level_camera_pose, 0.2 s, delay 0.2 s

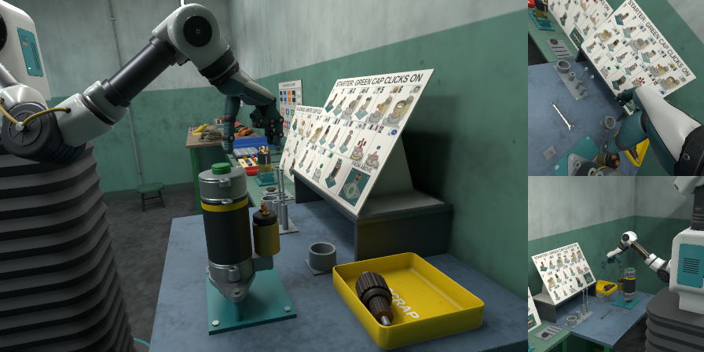R -30 97 629, 0 100 0, 80 0 60, 90, tips 15 -5 125, 24 100 125, 6 99 125, -10 40 66, -21 39 59. Base. Camera 361, -2 25 97, 100 7 0
R492524407500600500580500560090t500500500i500500500m500500500r500500500l500500500 B500500500

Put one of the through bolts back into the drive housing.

R501531430500600500577500563090m500501500l499500500
